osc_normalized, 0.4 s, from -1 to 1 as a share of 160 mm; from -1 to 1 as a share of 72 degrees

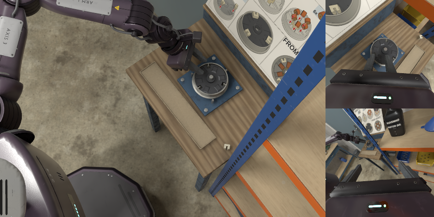R 347 -391 316, 52 69 -51, 54 -72 -43, 110. L 605 201 102, 44 -41 -80, -69 -73 0, 30. Base. Camera 332 -192 1291, 9 26 -96, 89 -46 -4

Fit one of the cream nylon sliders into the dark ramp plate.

[0.001, 0.005, 0.001, 0.000, 0.000, 0.000, -1.00, -0.126, 0.330, -0.172, 0.002, -0.003, -0.174, 0.46, 0.000, 0.000, 0.000]
